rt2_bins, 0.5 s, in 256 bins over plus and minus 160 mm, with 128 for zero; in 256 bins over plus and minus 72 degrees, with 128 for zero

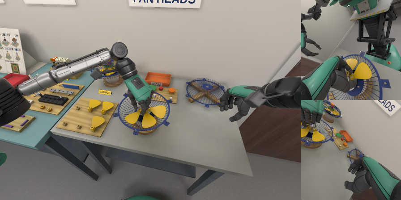R 427 -174 172, 0 0 -100, 90 43 0, 30, tips 15 24 125, 21 69 126, 4 70 126, -12 70 122, -27 72 109. L 413 140 128, 1 5 -100, 50 87 5, 11, tips 16 -28 125, 15 -66 125, 7 -44 70, -10 -41 62, -22 -40 56. Base. Head 13 42. Camera 110 19 512, 68 17 -72, 22 -97 -1

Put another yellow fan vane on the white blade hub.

0 128 128 128 128 128 128 175 128 128 128 128 128 128 128 128 128 128 128 128 128 128 128 127 133 148 128 128 130 223 128 128 128 128 128 128 128 128 130 128 128 130 128 128 130 128 128 128 128 128
